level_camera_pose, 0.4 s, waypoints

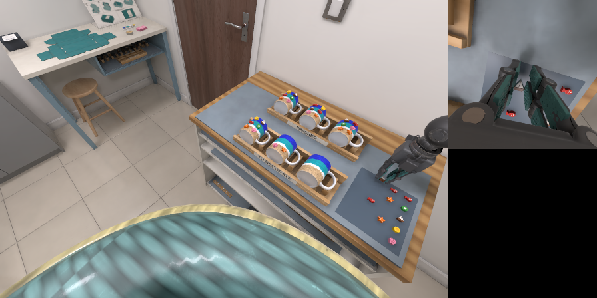R 591 586 330, 0 100 1, 73 1 -68, 19. Base. Camera 1439, 0 80 61, 100 0 0
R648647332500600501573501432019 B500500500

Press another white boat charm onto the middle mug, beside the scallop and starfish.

R624624341503600498573497432000
